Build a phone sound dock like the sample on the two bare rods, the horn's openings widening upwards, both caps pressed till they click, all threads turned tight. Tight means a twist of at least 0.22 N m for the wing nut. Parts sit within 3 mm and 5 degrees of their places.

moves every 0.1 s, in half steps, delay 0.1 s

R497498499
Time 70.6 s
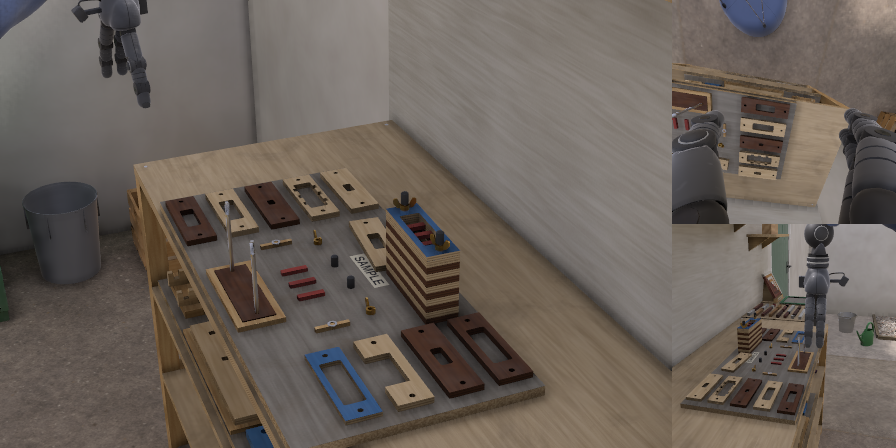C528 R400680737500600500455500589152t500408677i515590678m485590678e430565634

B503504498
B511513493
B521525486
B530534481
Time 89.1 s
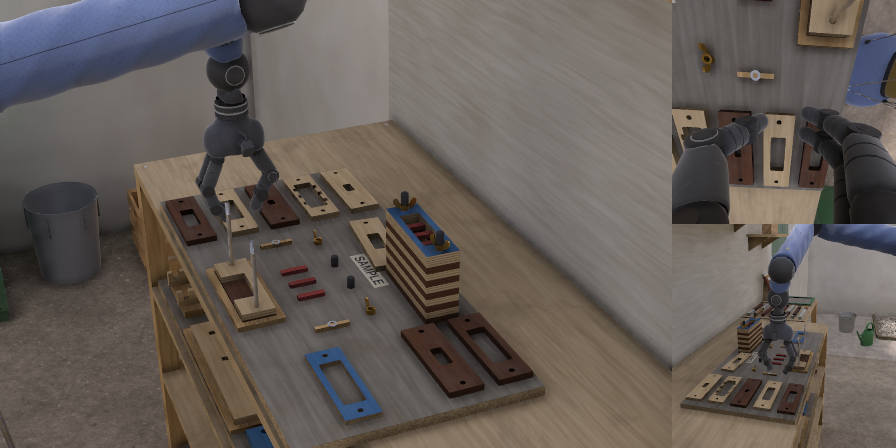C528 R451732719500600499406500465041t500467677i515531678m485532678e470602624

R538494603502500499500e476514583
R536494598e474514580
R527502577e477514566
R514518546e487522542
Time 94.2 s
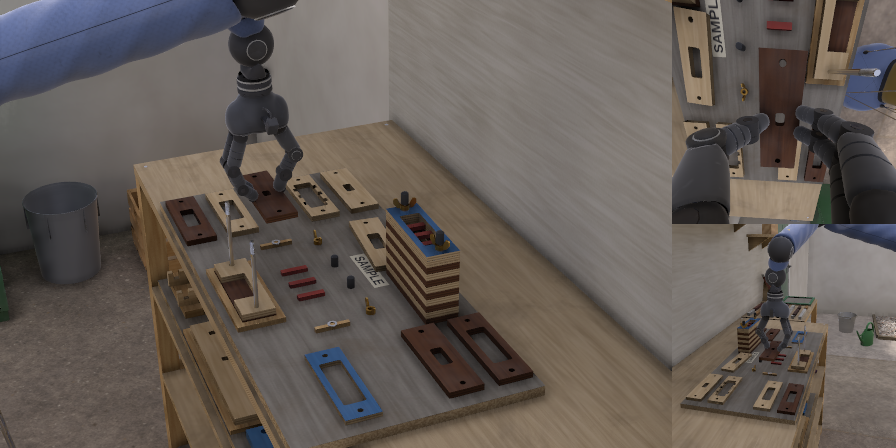C528 R461714696501600501406501465033t500469677i515525679m485525678e472589594

R499448397e490470392
R499450397e487474389
R499450401e484478392
R500456409e482480402
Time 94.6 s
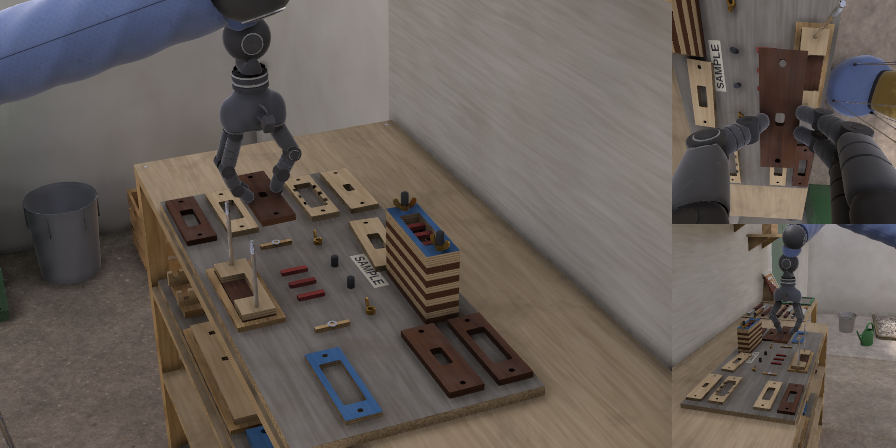C528 R462704674501600501406501465033t500469677i515525679m485525678e469583571

R498482436e489496431
R498506464498500501500e496510465
R498514490e503512490
hold
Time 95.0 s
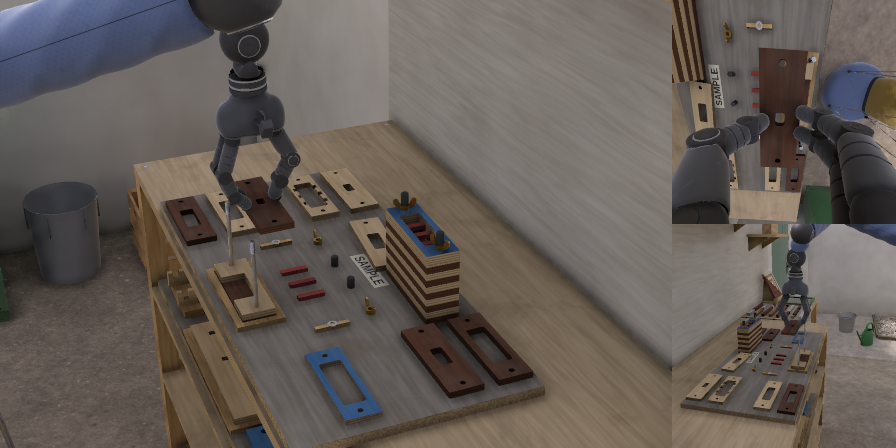C528 R462703665500600501406501465033t500469677i515525679m485525678e467583562

R496498502
hold
hold
hold
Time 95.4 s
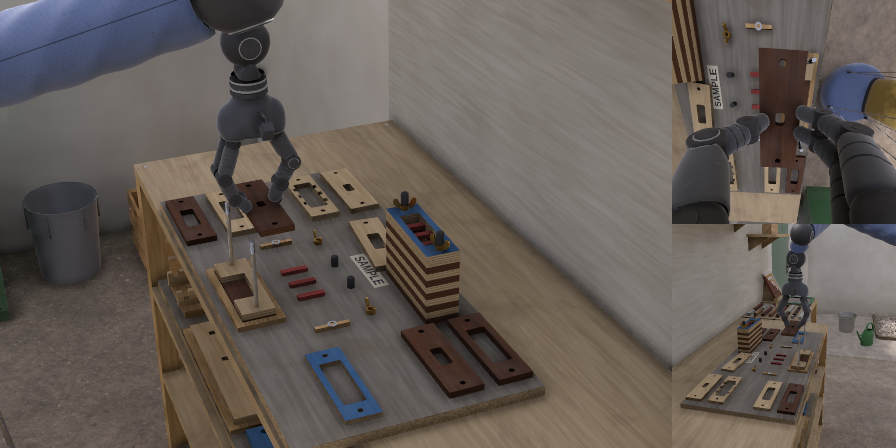C528 R462703665500600501406501465033t500469677i515525679m485525678e467583561

R473498487
R450500473
R450498473
R465498482
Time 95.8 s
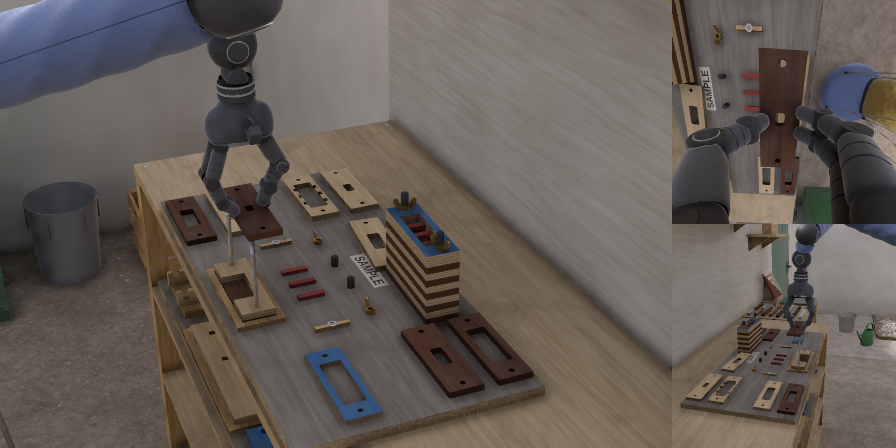C528 R455704660501600501406501465033t500469677i515525679m485525678e467583558

R482502492
R491506499499500503500
R497506503
R498504501
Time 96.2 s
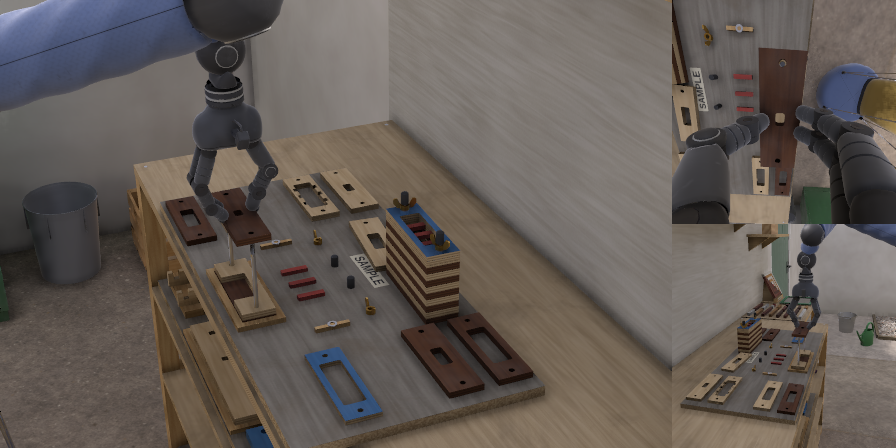C528 R453705660500600500406500465033t500469677i515524679m485525678e467584558

R498504501e500502496
R496504502
R496502502
hold
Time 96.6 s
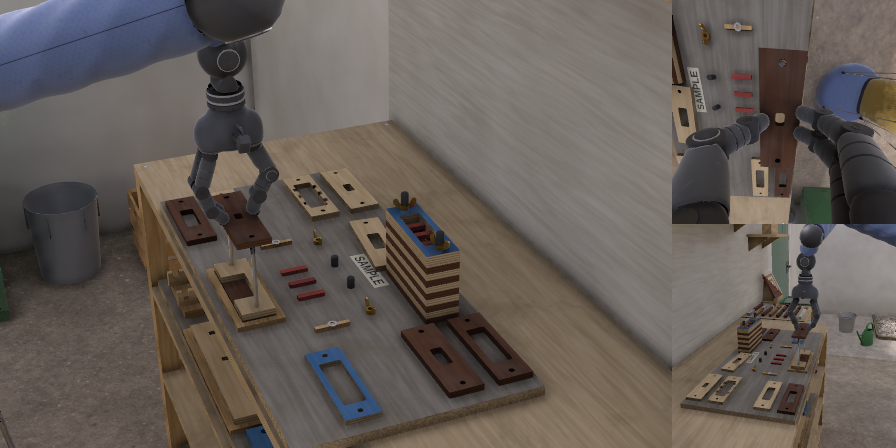C528 R453706659500600500406500465033t500469677i515525679m485525678e467584558

hold
hold
R498502501501500502500
R500506500502500506500
R502510499503500507500
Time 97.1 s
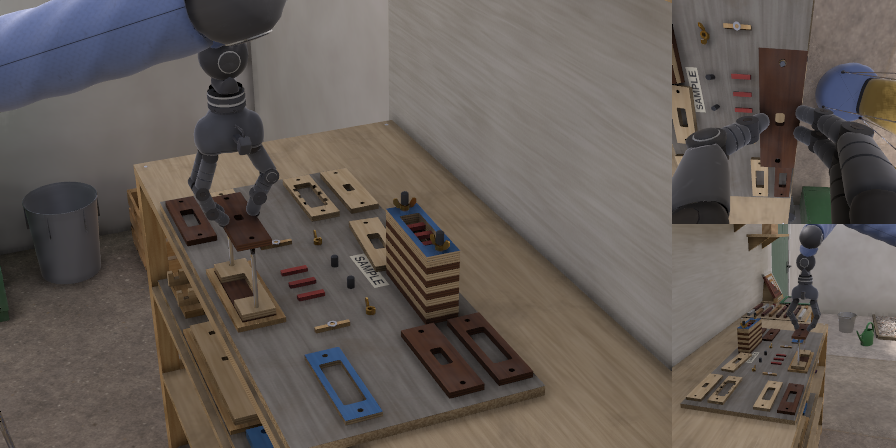C528 R453707659498600501406498465033t500469677i515525679m485525678e467586557

R502512499504502505500
R500516500
R498518501
R496522502
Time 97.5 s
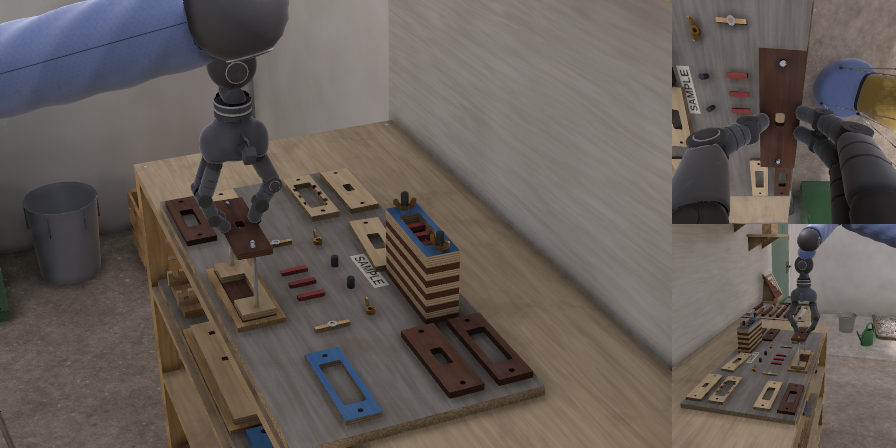C528 R453711659495600503406497466033t500469677i515525679m485525678e468589555

R496528502498500496500
R494542502495500493500e512518523
R493558503494500491500e515526533
R495570504e517540526
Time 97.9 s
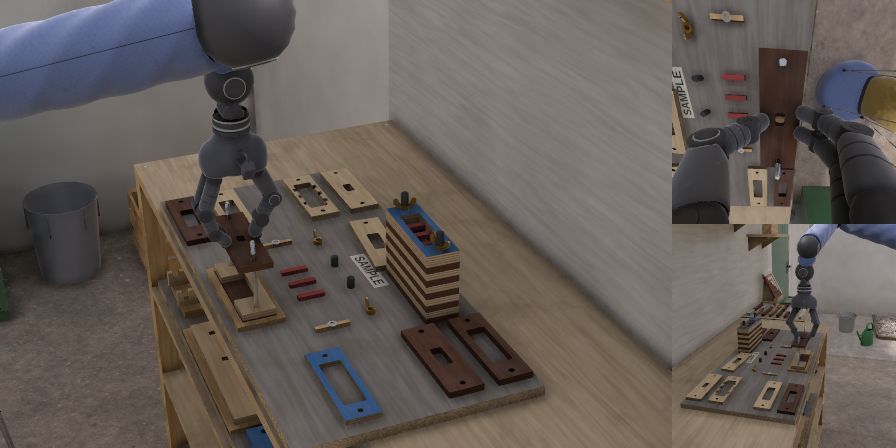C528 R453720659499600501406499466033t500469677i515525679m485525678e470593560

R496574502e516550517
R498562501
R498544501
R496528502
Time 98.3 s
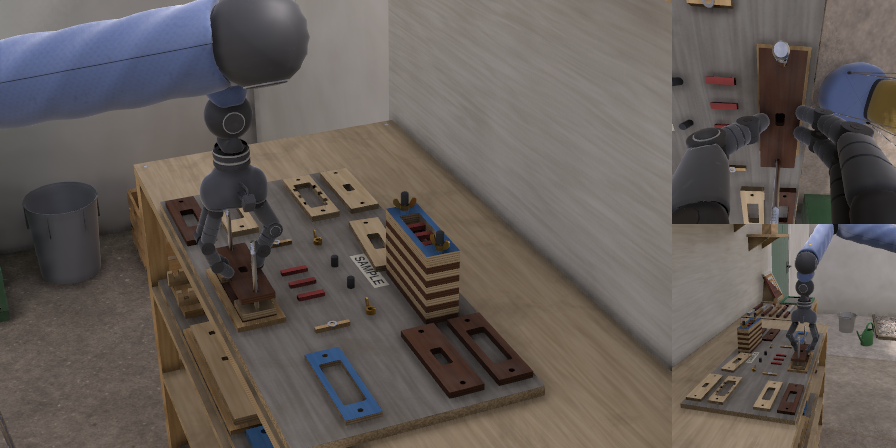C528 R453734659499600500406499466033t500469677i515525679m485525679e473602563

R496518502
R498506501501500497500
R498500501
hold
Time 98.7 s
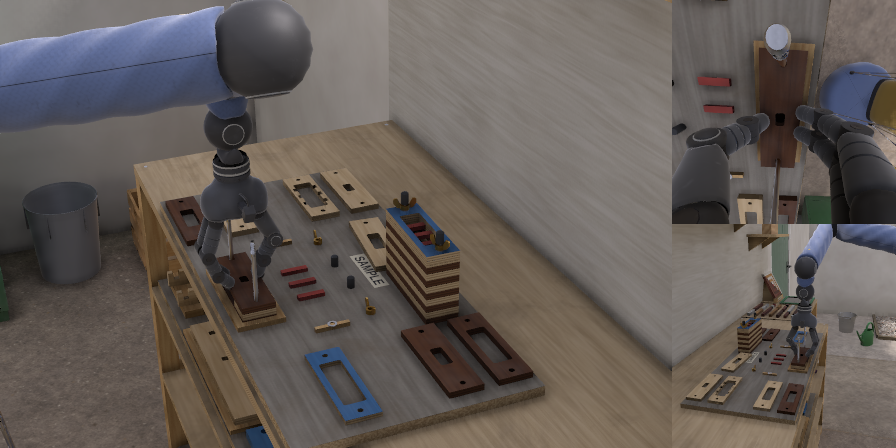C528 R453736659500600500406500465033t500469677i515525679m485525679e473604564

hold
Rt500526490i500481493m500481493
Rt500515495i500491496m500491496
Rt500503499i500502499m500502499
Rt500498500i500507500m500507500
Rt500497500i500507500m500507500
hold
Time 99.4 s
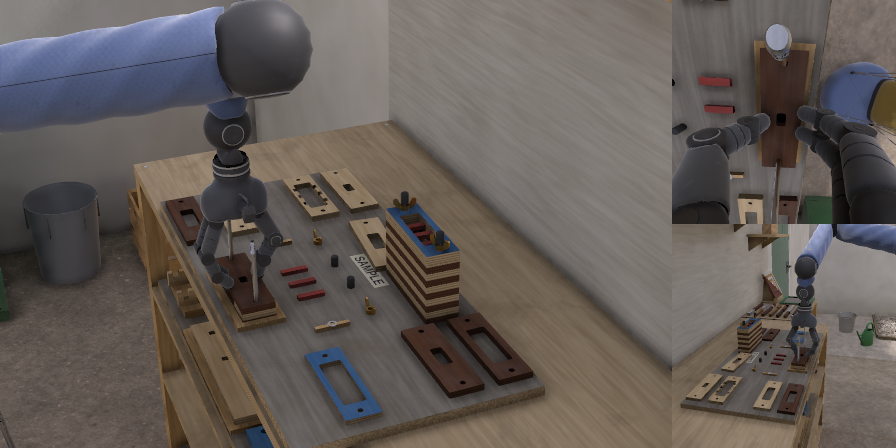C528 R453736659500600501406500466038t500468677i515530678m485530678e473604564

Ri500502500m500502500
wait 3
R496494502
R496486502
R498478501
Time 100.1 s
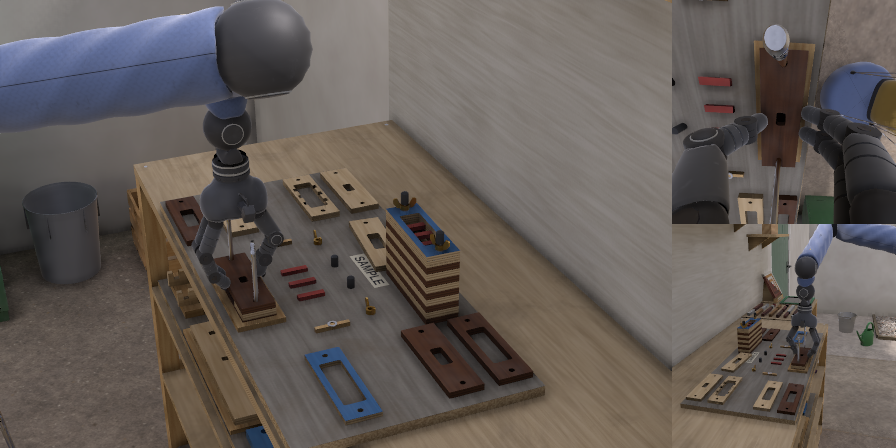C528 R453735660500600501406501466043t500467677i515532678m485532678e473603563

R497472499
R496476500
R496486502
hold
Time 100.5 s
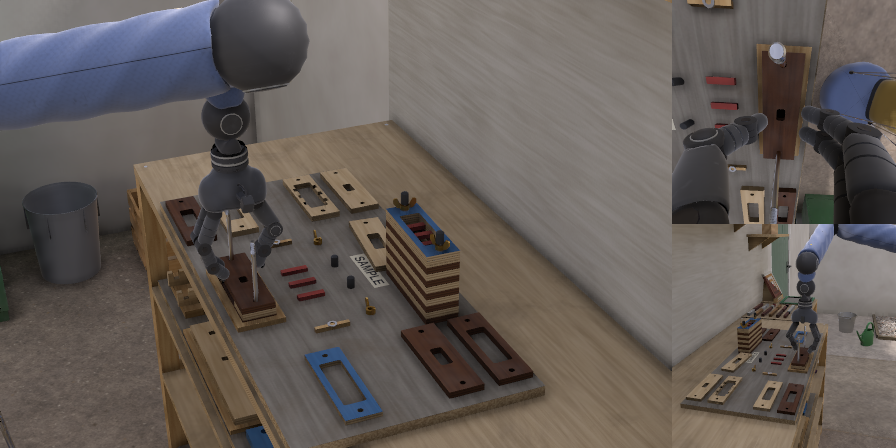C528 R453731659500600501406501466043t500467677i515532678m485532678e473601562

hold
hold
R515498509t500503499i500498499m500498499e500498504
R532498521500502500500t500511497i500491498m500491498
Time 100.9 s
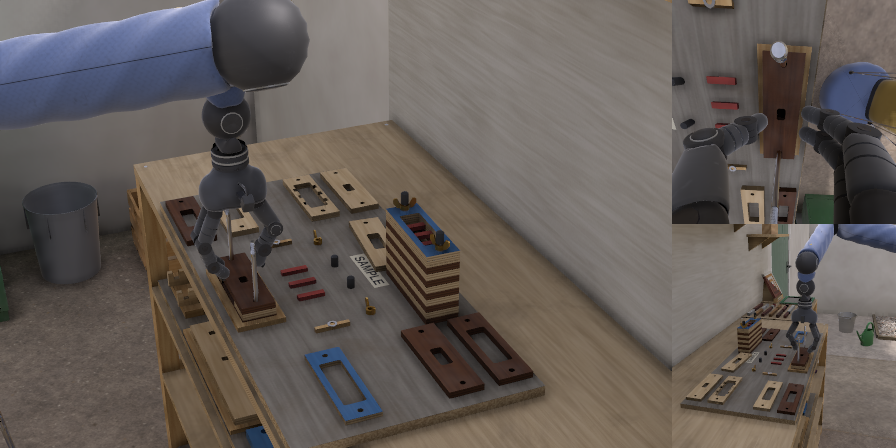C528 R454732660500600501406501466042t500467677i515532678m485532678e473601563

R554498536500504500500t500503499i500497499m500498499
R566500546498506501500t500511497i500491498m500491498
R570502556500508500500t500498502i500501501m500501501e507506545
R564504562500510500500t500505500i500496500m500496500
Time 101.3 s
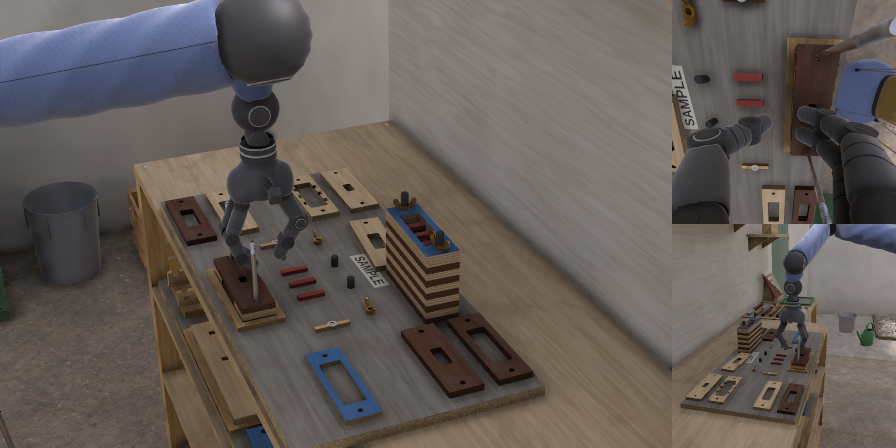C528 R467732669499600500405499469026t500476674i515524677m485525676e474601570

R542506567499512498500t500495502i500503501m500503501
R520512565499514498500i500502501m500502501
R505518543501510497500
R499522520
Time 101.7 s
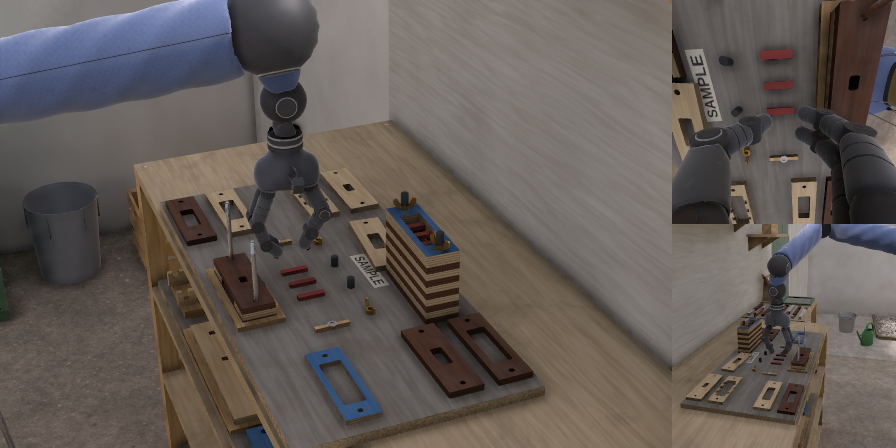C528 R474735681499600499403499478032t500472676i515527678m485527678e475604582

R499514503501502497500
hold
R496498502
hold
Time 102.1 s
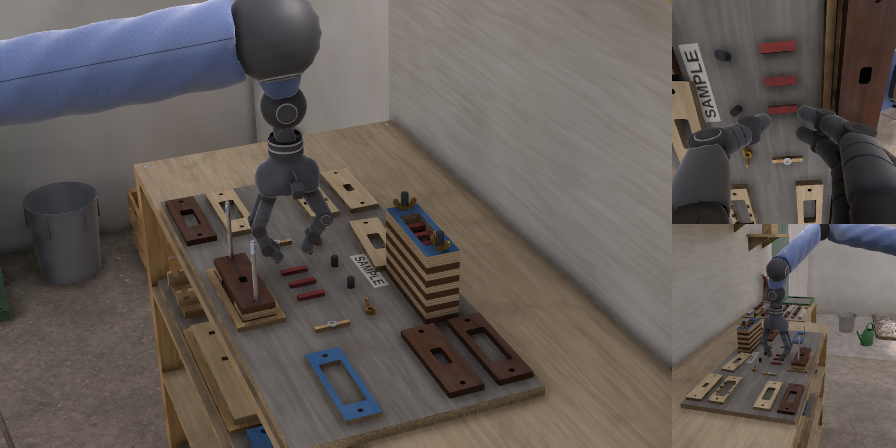C528 R474737681500600500402500478033t500472676i515527678m485527678e476606583

hold
hold
R496514502
R496528502500502500500
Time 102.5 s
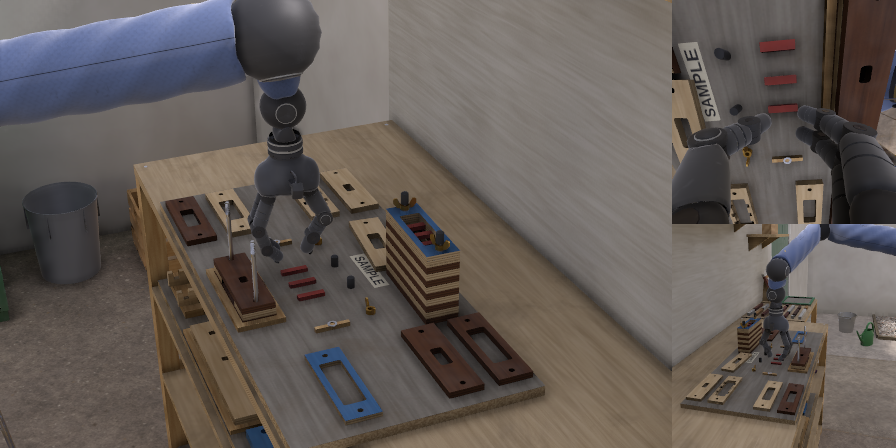C528 R474738682500600500402500478033t500472676i515527678m485527678e476607583

R496530502
R498520501
R496510502
hold
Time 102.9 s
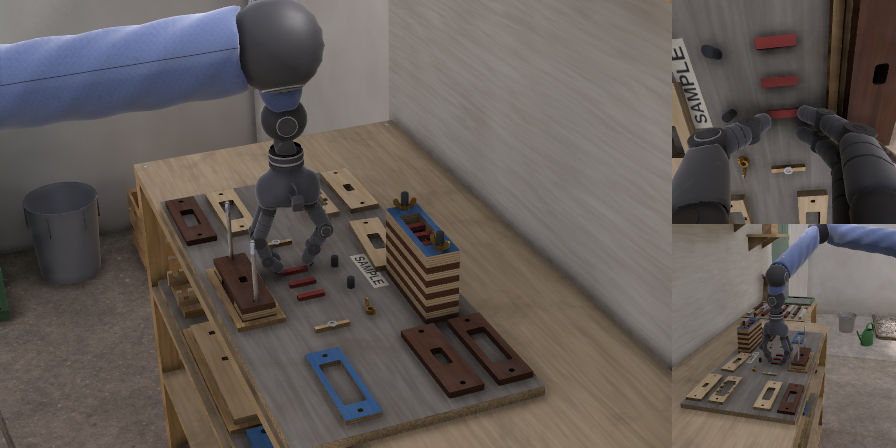C528 R474744682500600500402500479033t500472676i515527678m485527678e476610584

hold
hold
Rt500504500i500495500m500495500
hold
Rt500504500i500495500m500495500
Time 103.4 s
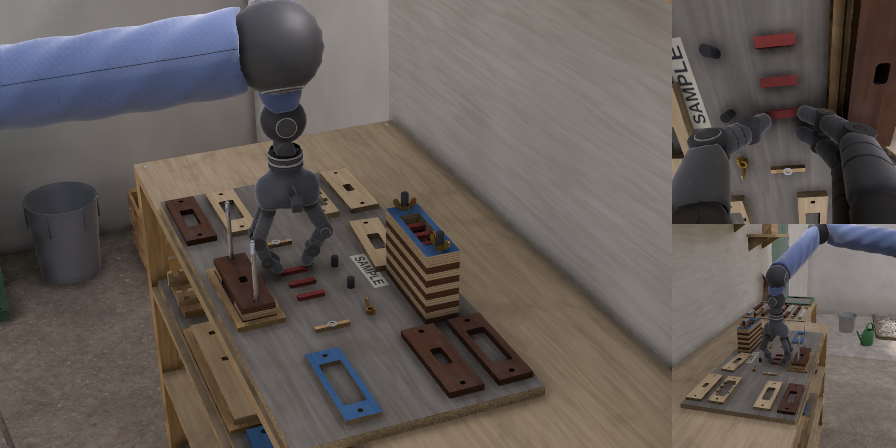C528 R473744682500600500402500479030t500473676i515525678m485526678e476610584

Rt500504500i500495500m500495500
R498498501t500504500i500495500m500495500
Rt500499500i500499500m500495500
Rm500495500
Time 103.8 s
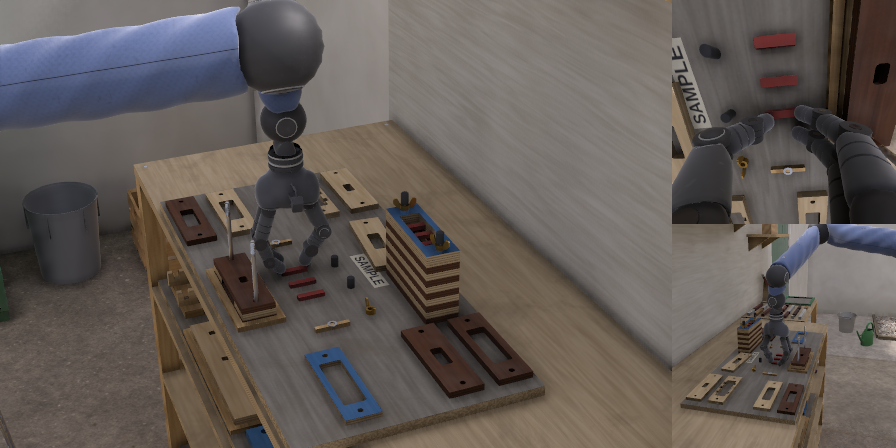C528 R474744682500600500402500479023t500476677i515523679m485520678e476610584

Rm500495500
Rm500495500
Rm500495500
Rm500495500
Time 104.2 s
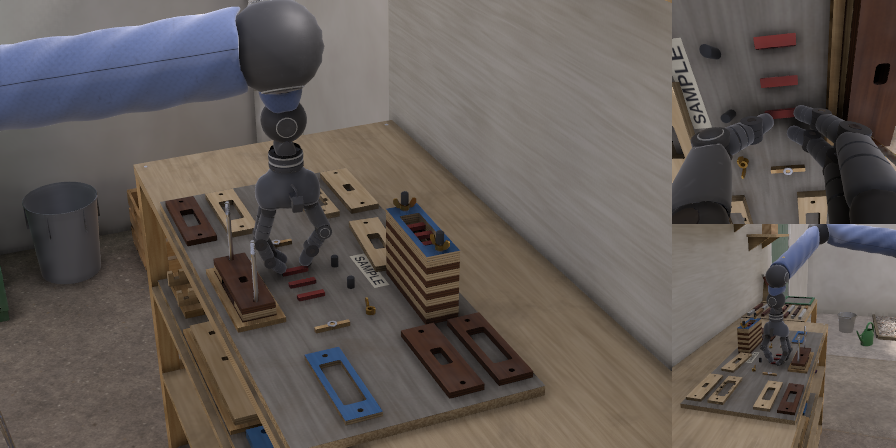C528 R474744682500600500402500479021t500474676i515522678m485514678e476610584

Rm500495500
Rm500495500
Rt500504499i500496499m500498499
Rt500508498i500493498m500496498
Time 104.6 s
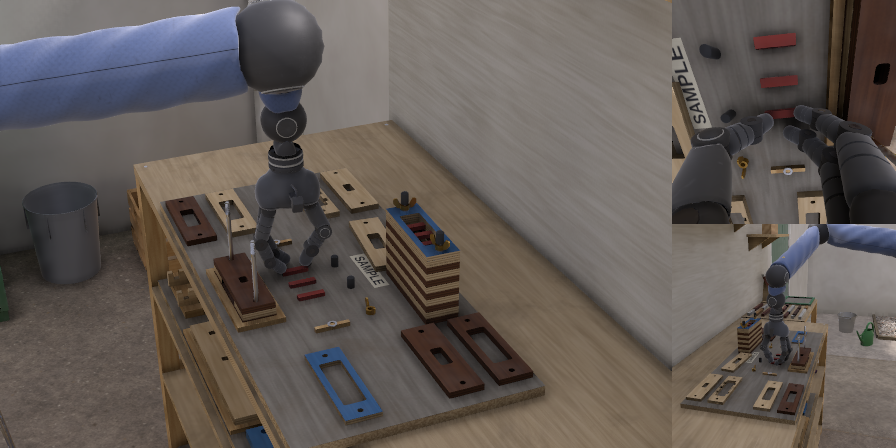C528 R474744682500600500402500479018t500474676i515522678m485508678e476610584

Rt500511497i500490497m500495497
hold
Ri500490497
hold
